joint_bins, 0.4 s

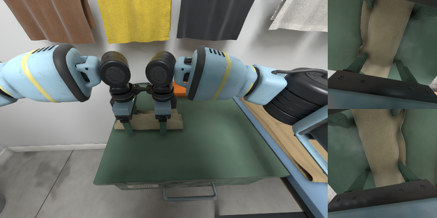R joints 130 12 -87 90 93 -94 -14, 512 4 819, 0 0 -100, 100 4 0, 84. L joints 135 32 -94 104 97 -88 -17, 509 121 820, 0 -1 -100, -100 -1 0, 84. Torso joints 251. Base. Head 0 45. Camera 242 0 1153, 71 0 -71, 0 -100 0

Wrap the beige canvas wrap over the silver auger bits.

128 128 128 128 128 128 128 177 128 128 128 128 127 128 128 176 128 128 128 128 128 128
